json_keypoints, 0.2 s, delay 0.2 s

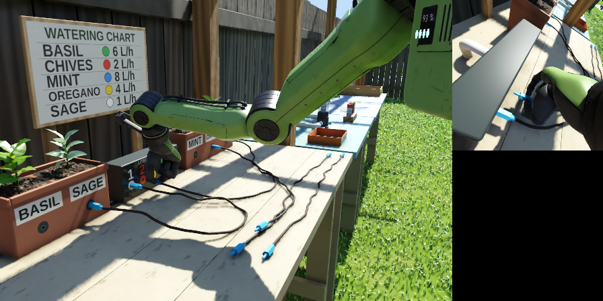R 538 -481 33, 19 17 -97, -45 -86 -24, 1, tips 17 36 106, 21 59 108, 6 45 62, -10 43 56. Base. Camera 344 396 370, 1 -96 -26, -100 -2 0
{"arm": {"points": [514.7, -501.1, 148.7, 542.2, -471.6, 35.2, 532.9, -489.6, 30.2], "thumb": [17.5, 36.3, 105.9], "index": [21.5, 58.8, 108.2], "middle": [6.5, 45.4, 62.3], "ring": [-10.1, 43.1, 55.5]}, "base": [0.0, 0.0, 0.000]}

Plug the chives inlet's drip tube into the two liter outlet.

{"arm": {"points": [514.0, -501.4, 149.1, 540.6, -472.2, 35.4, 531.1, -489.1, 30.6], "thumb": [19.1, 46.6, 99.9], "index": [21.1, 46.9, 100.4], "middle": [6.5, 45.4, 62.4], "ring": [-10.1, 43.0, 55.6]}}
